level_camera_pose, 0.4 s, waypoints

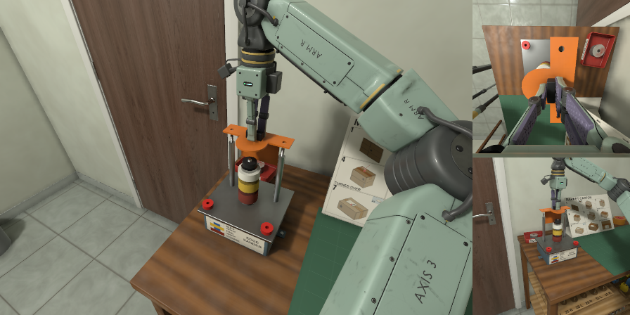R 42 252 459, 0 100 0, 46 0 89, 13. Base. Head 22 35. Camera 544, 0 58 81, 100 0 0
R510563365500600500546500589013 B500500500 E500500

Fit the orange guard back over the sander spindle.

R510565365500600500546500589000 E499500
